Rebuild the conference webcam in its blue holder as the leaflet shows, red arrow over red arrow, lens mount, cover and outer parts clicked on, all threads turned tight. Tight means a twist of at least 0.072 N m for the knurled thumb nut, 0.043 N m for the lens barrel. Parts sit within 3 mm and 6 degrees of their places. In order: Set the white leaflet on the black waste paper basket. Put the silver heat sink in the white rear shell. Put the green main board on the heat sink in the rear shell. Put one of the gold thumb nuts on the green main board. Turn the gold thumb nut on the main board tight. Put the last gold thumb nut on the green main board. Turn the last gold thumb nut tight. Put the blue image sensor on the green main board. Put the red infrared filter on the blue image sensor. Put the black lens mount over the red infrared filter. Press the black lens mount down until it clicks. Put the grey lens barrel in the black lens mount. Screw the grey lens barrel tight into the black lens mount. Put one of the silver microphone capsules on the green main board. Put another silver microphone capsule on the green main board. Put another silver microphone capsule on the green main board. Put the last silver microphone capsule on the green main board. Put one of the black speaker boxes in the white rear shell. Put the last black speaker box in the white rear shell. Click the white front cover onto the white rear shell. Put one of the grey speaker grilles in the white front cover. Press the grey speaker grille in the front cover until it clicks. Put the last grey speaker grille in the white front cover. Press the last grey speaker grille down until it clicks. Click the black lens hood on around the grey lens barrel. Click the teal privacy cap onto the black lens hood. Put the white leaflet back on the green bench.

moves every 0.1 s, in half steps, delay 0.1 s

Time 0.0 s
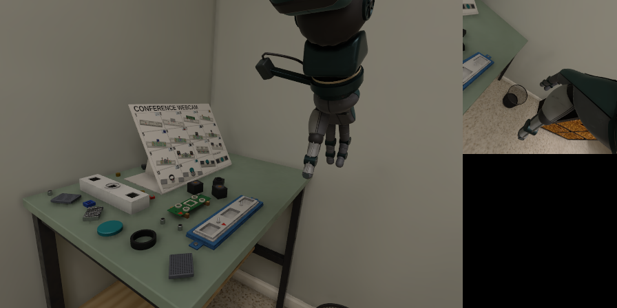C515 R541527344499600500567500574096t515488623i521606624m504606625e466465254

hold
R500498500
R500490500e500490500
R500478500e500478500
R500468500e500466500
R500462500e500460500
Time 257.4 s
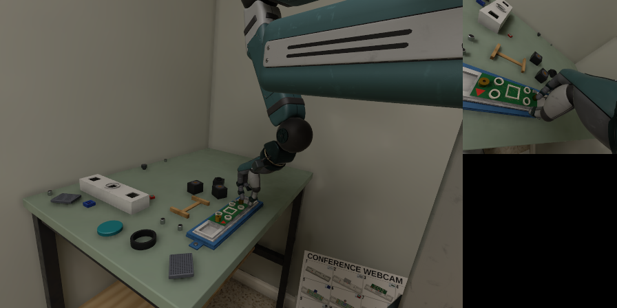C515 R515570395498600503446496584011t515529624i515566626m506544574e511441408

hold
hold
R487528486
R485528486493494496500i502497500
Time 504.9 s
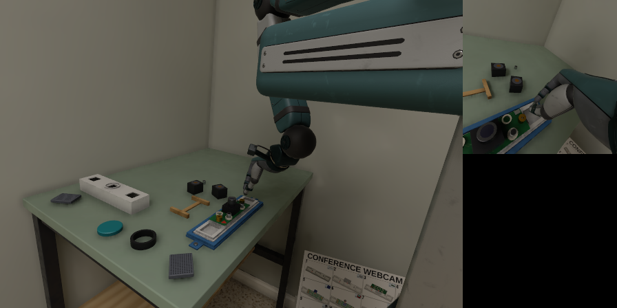C515 R517568409463592509501490600003t516533624i516557625m506544566e522445414

R534512536499530518500
R533512538501530519500
R533514538501530519500
R533514538501530521500
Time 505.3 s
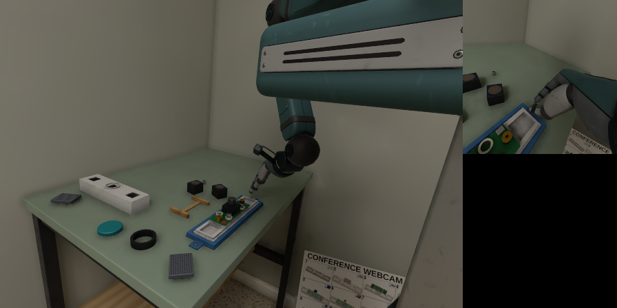C515 R524571419452586520528493596003t516533624i516557625m506544566e533451418

R533514538501530521500
R533512538503530521500
R531512537503528519500
R529514532502524517500
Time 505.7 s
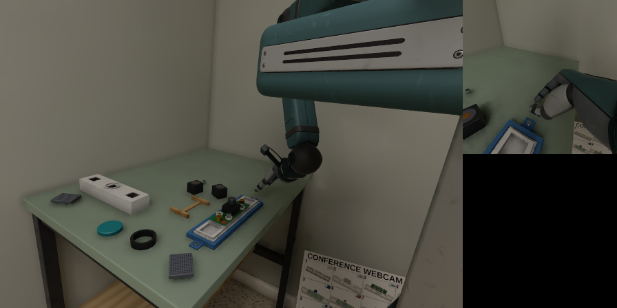C515 R530573426446578531546497589003t516533624i516557625m506544566e539454420

R521520522501516511500
R512524509501508504500
hold
R502506501
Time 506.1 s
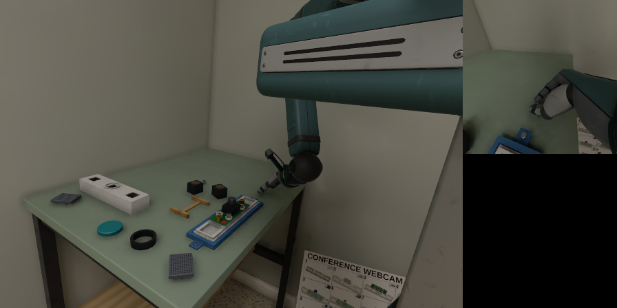C515 R533577430443574537555500584003t516533624i516557625m506544566e544460420

hold
hold
hold
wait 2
R480498513500496500500
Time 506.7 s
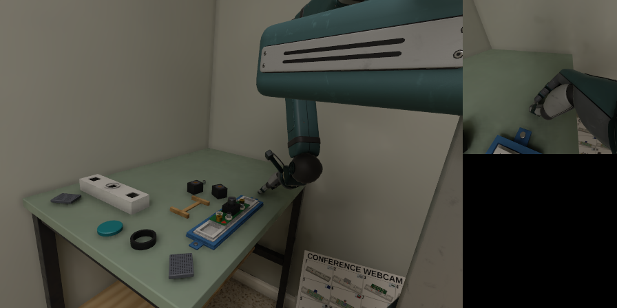C515 R533578430443574537555500584003t516533624i516557625m506544566e544460420

R460498527500490500500
R445498535500486500500
R440498538500486500500
R445496535500488500500
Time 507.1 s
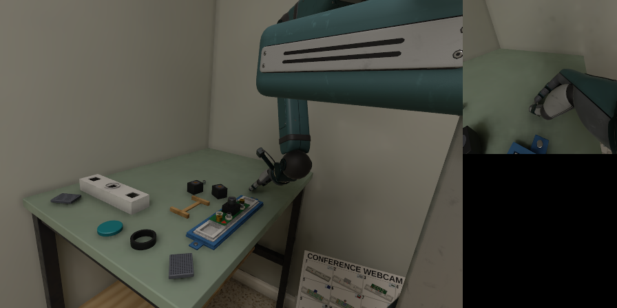C515 R522577437440574532547500588003t516533624i516557625m506544566e536456419

R458498526500492500500t501506498m500500501
R473502516500494500500t501504498i501497499
R488506507i500497499
R495508503t500503499
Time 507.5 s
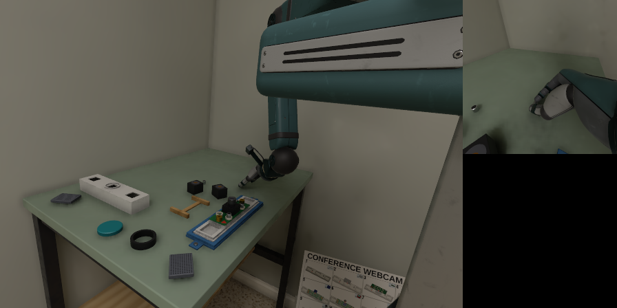C515 R516578441439574529543500590003t517533624i516558625m506544566e533455418

R500508500
R501506498
hold
hold
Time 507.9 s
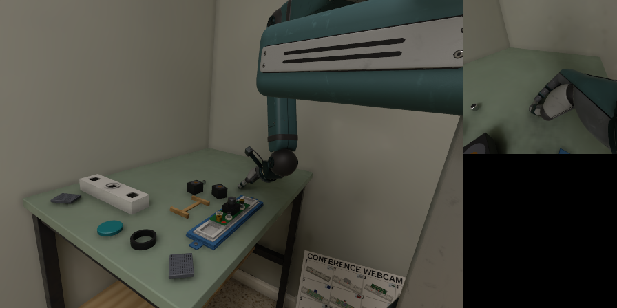C515 R516579441439574529543500590003t517533624i516558625m506544566e532456418

hold
Rt500502500i500499500
Rt500501500i500501500
Rt500498500i500502500
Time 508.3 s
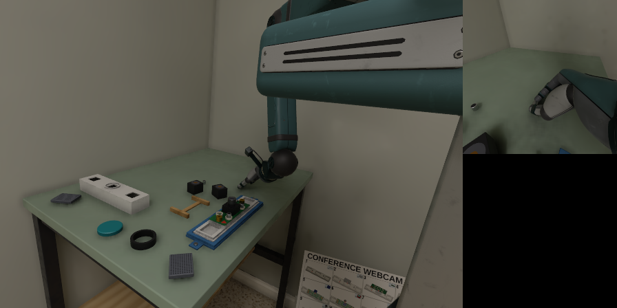C515 R516579441439574529543500590004t517533624i516558626m506544566e532457418

Rt500495500i500504500
Rt500495500i499505500
Rt500497500i499506500m500500501
Rm500500502
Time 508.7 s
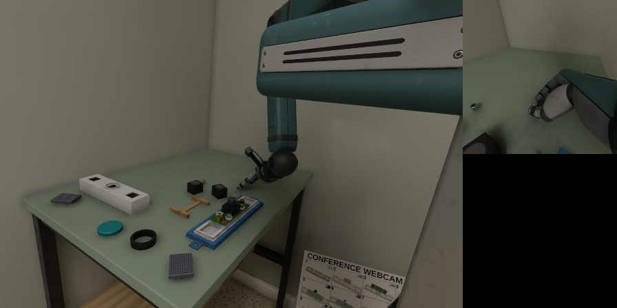C515 R516579441439574529543500590010t517528624i516562625m506544567e532457418

Ri500504500
Ri500503500m500500502
Ri500503500
Ri500501500
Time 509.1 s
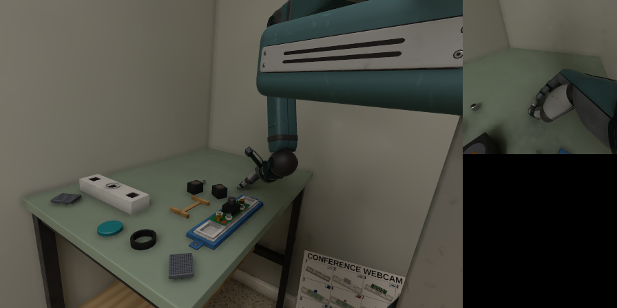C515 R516579441439574529543500590012t516528624i515566625m506544569e532457418

Ri500499500
hold
R500492500
R500478500
R500472500501498496500t499500500m500500502
R499478502503492490500m500499503
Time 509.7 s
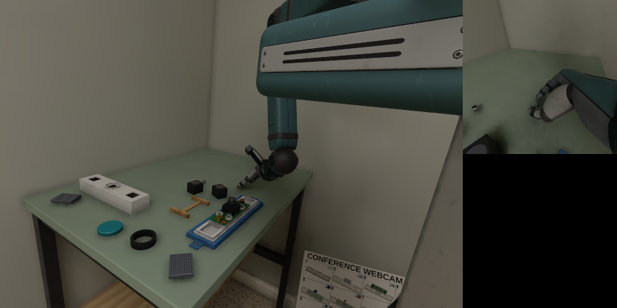C515 R516577441439574529543500590012t516528624i516566625m506544569e532454418

R498488501504488485500m500499503
R496494501504482478500i499500500m500500502
R496496499505478472500m500500502
R496496501508476471500
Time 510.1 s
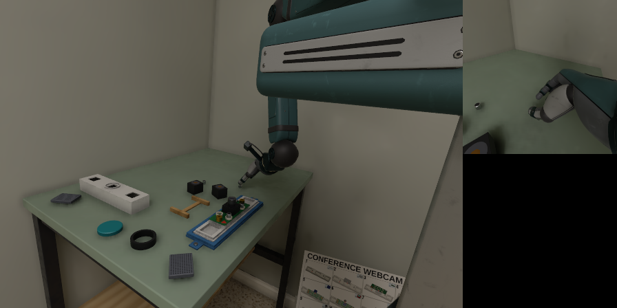C515 R516574441447581525532492594012t516528624i515566625m506543573e532449418

R496498499505476472500
R496498499505478472500
R496498501507476473500
R496498501507476473500
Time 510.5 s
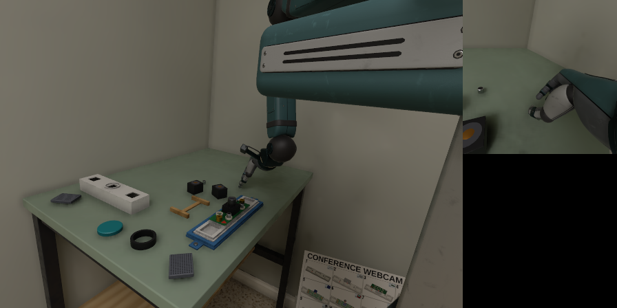C515 R516574441459589521515484597012t516528624i515566625m506543574e531446417

R496498499505476472500
R496498499505476474500
R496498499507476475500
R494498498507476475500
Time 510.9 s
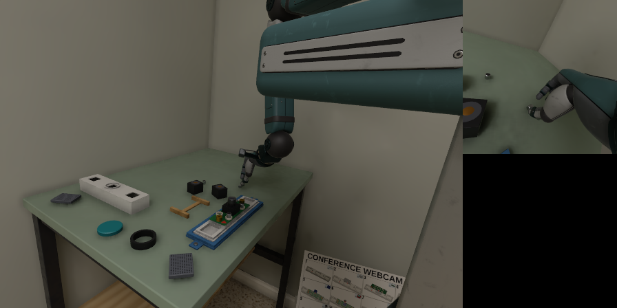C515 R516574441474595519493478597012t516528624i515566625m506543574e530444417

R494498498507476475500
R496500499507474473500
R496500499507474473500
R496498499507476475500
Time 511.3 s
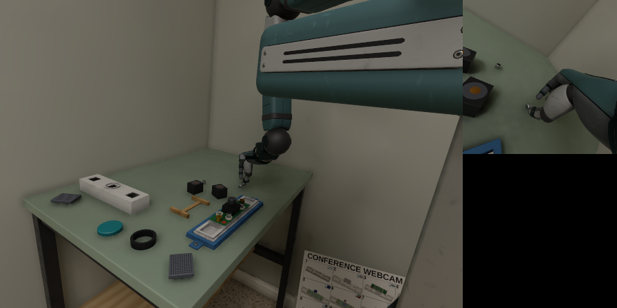C515 R515574441490597521471477593012t516528624i515566625m506543574e529442416

R496498499507476475500
R496500499507474475500
R495500497507474475500
R495500497507474475500
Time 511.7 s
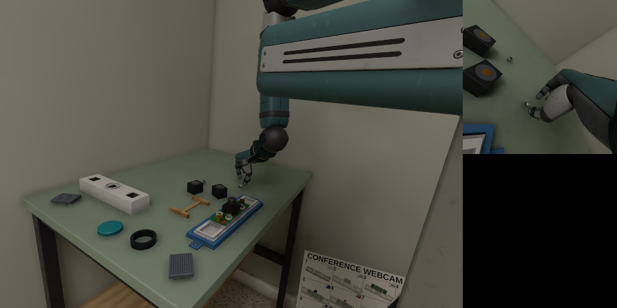C515 R515573441506596526447481583012t516528624i515566625m506543574e526440415

R497500497507476475500
R498500499508476477500
R497500497509474475500
R497500497509474475500
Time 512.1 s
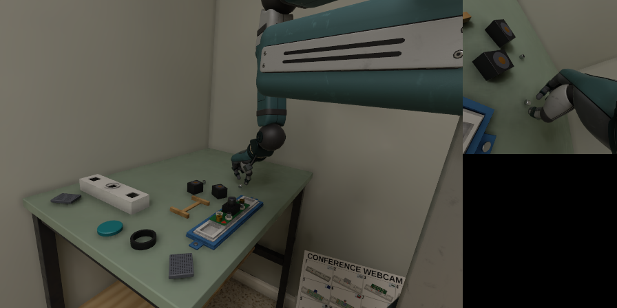C515 R515573440516593533432487572012t516528624i515566625m506543574e525439414

R497500497506476477500
R499500498506478479500
R499500498507482483500
R499502498505488489500
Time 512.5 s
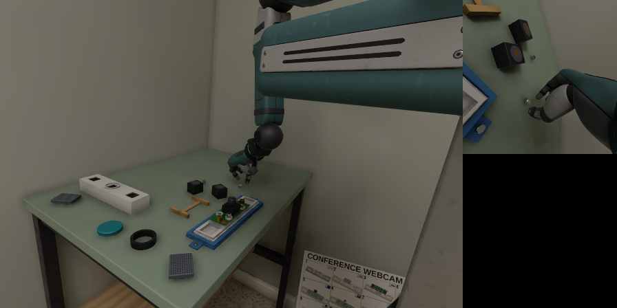C515 R515573440525587542418496557012t516528624i515566625m506543574e524438413

R498502499502494494500
R500500500
hold
R500500500500500500500
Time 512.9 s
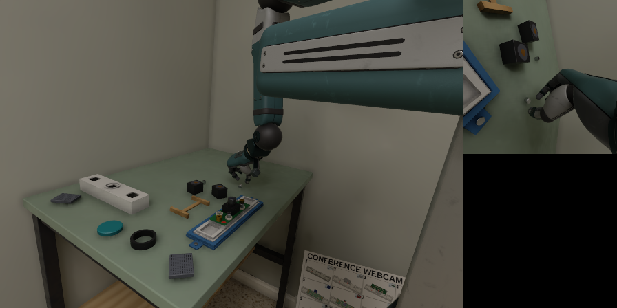C515 R515573440527585545415500552012t516528624i515566625m506543574e523439413

hold
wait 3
R500502500505494497500
R498504499512490495500
R498508499519486493500
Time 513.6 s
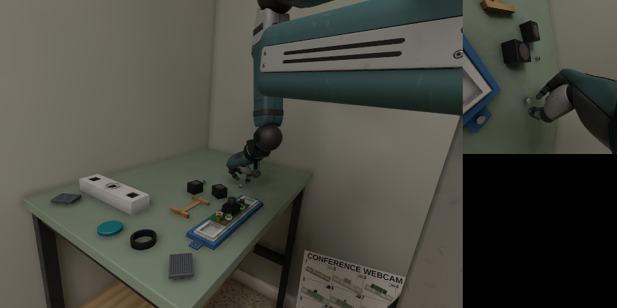C515 R515573440527583548413500550012t516528624i515566625m506543574e523439413

R498512499521484489500
R498512499523482490500
R499512498523484490500
R499512498519488491500
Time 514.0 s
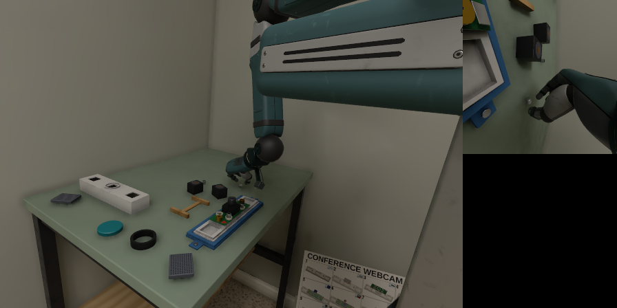C515 R514576441526571565407499538012t516528624i515566625m506543574e521449414

R498512499514492493500
R498516499507496496500
R500518500502498499500
R500512500
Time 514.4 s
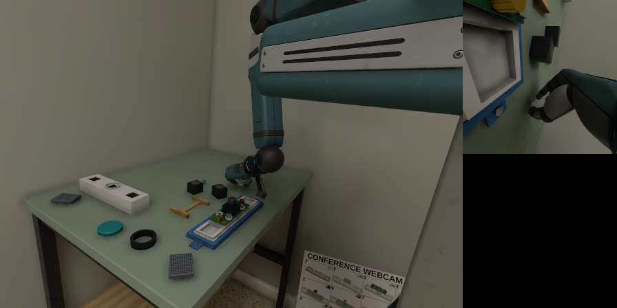C515 R514578441526566571406500534012t516528624i515566625m506543574e520454414

hold
hold
R500500500t500503500i501495500
hold
Rt500503500
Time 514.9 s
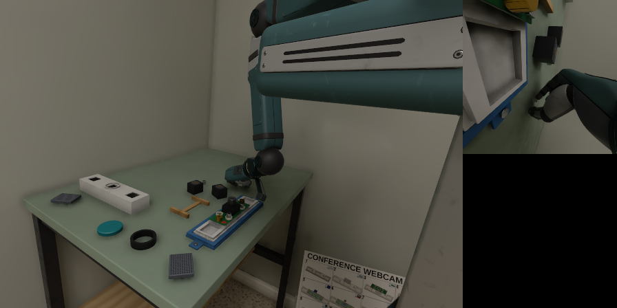C515 R514579441526566571406500534010t515529624i515564625m506543574e520455413

Rt500503500i500495500
hold
Rt499503500i500495500
Rt500503500
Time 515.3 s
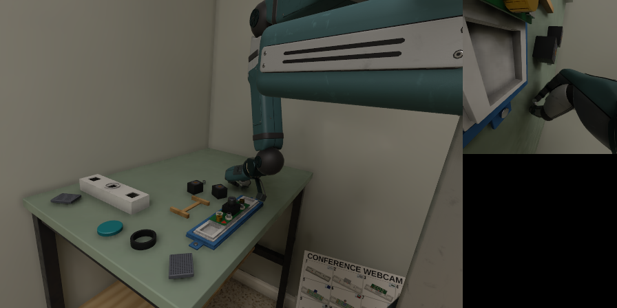C515 R514579441526566571406500534003t515533624i516558626m506543574e520455413

hold
Rt501500500i500497499
Rt500502499i501495498m500500498
Rm500500497
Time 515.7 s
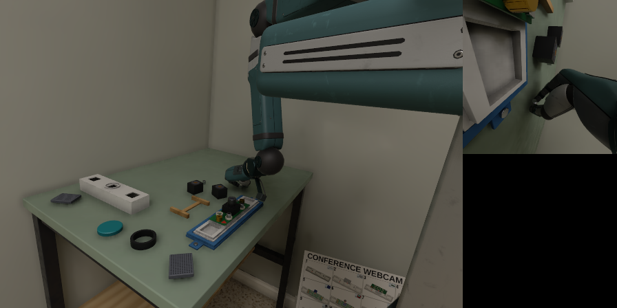C515 R514579441526566571406500534002t515533624i516556625m506543574e520455413

Rt500504499m500500497
Ri500497500m500500497
Rm500500497
hold
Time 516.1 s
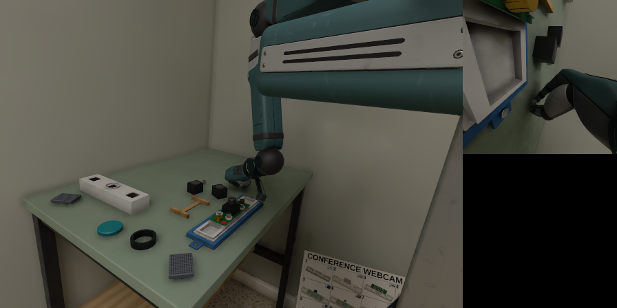C515 R514579441526566571406500534002t515533624i516556625m506543570e520455413

hold
R499500502491504504500
R499498504481510507500
R501498504477514510500
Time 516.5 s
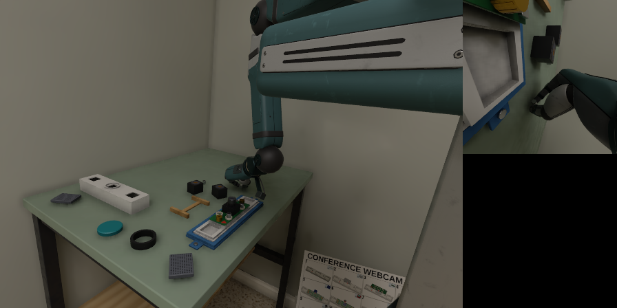C515 R514579441526571566407500537002t515533624i516556626m507543568e521452414

R501498504474518512500
R501498504474520512500
R501500504474522512500
R500500506476524514500
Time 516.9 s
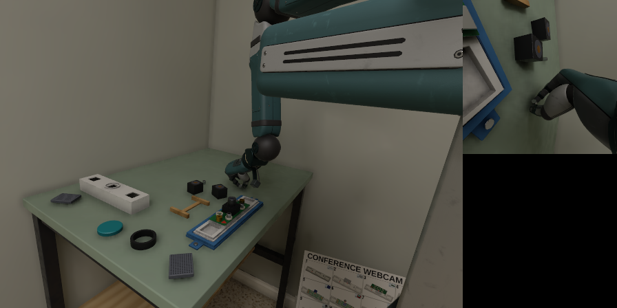C515 R514579441527584547414500550002t515533624i516556626m507543568e522445414

R501500504477524515500
R501502504479524515500
R503502505479526515500
R503502505481526516500
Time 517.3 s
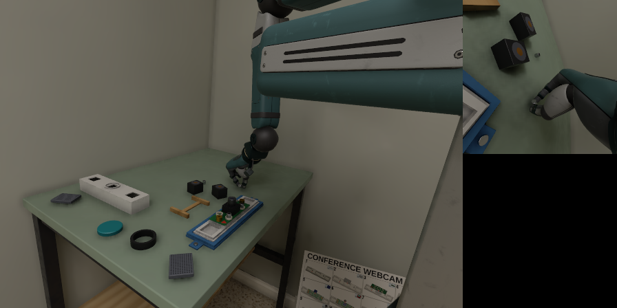C515 R514578442525592531423499564002t515533624i516556626m507543568e523441414

R503502505483526516500
R503502503483528516500
R503504503485528517500
R503504503488528515500
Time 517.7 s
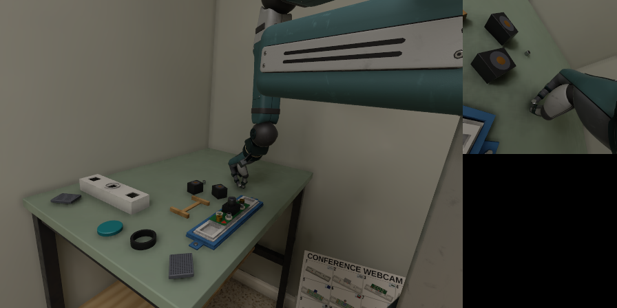C515 R514578442518597514438500578002t515533624i516556626m507543568e525438414

R505504503487528517500
R505504503489530518500
R505504503491530518500
R505504503491530518500
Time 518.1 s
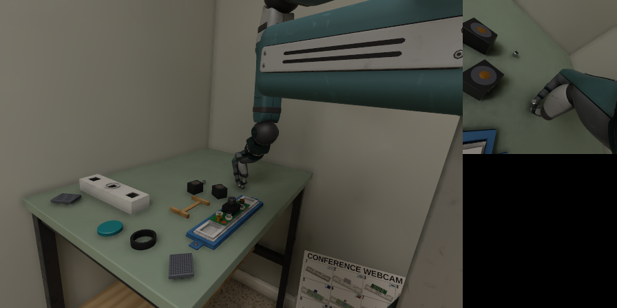C515 R514578442505600502459500591001t515533624i516555626m507543568e527438415

R506504502493528519500
R506504502493528519500
R506502502495530519500
R506502502497530520500
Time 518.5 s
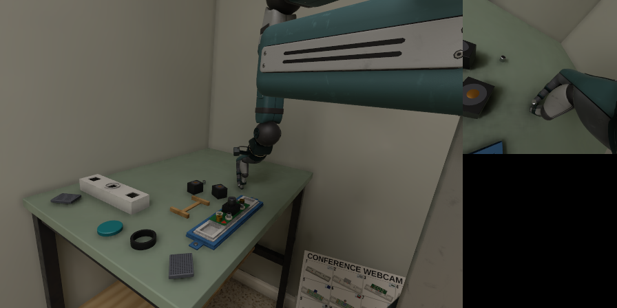C515 R514579442490600498479500598002t515533624i516555626m507543568e529438415

R506502500497528520500
R506502500499528520500
R504504499500528523500
R504504499500528523500
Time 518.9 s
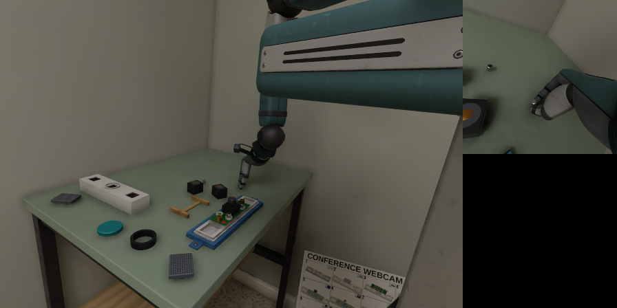C515 R515579442474597500501500600002t515533624i516556626m507543568e530441416

R504504499500526523500
R505504497502526523500
R505506497504526524500
R505506497505526526500
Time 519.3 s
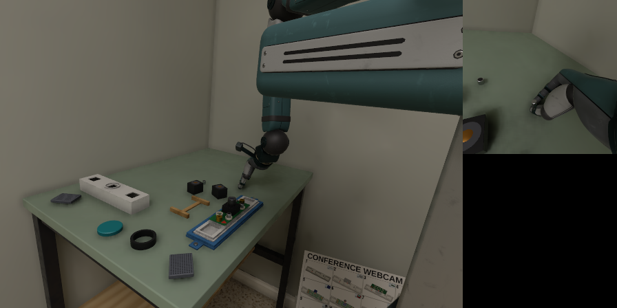C515 R515579442461592507518500598001t515533624i516556626m507543568e531443417

R503506497507524527500
R503506497509522527500
R503506497509520527500
R505508497511520528500
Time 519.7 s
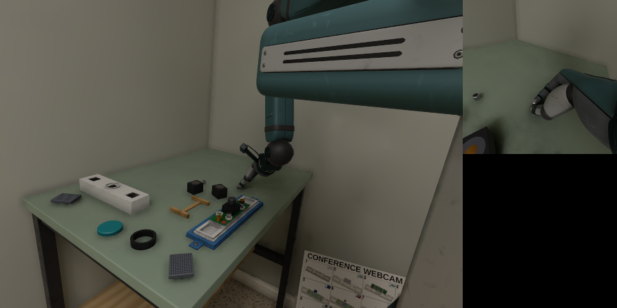C515 R515579441446582520535500594001t515533624i516556626m507543568e532450418

R505508497514518526500
R503506497512514524500
R501506498509510519500
hold
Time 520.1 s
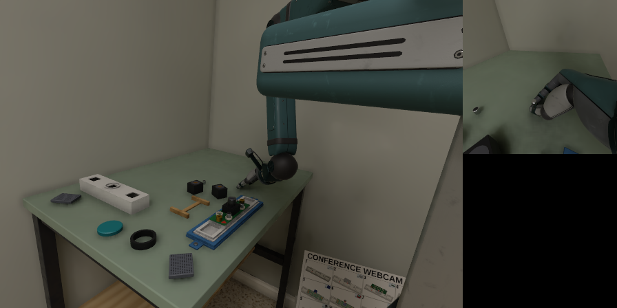C515 R515579441434567534547501588001t516533624i516556626m507543568e532461418

hold
R500502500502500501500
hold
R500502500500500500500
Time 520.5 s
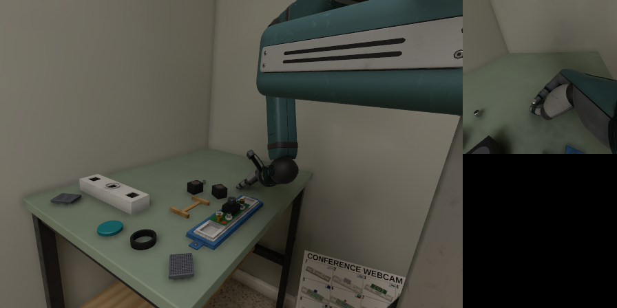C515 R515579441433566536547500588001t516533624i516556626m507543568e532462418

hold
hold
R499500502496496491500
R499498504492490483500
R497498503490486477500
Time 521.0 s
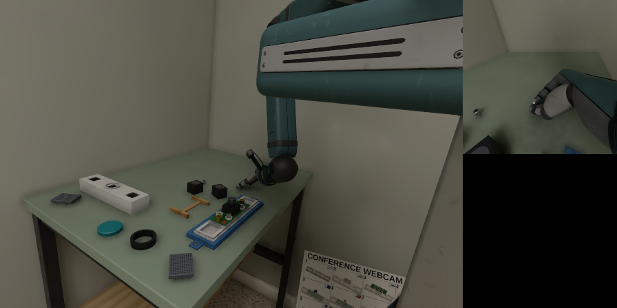C515 R515579441436570532545500589001t516533624i516556626m507543568e532459418

R497498503488484474500
R497498503488482474500
R497498503491480473500
R497498503493478473500
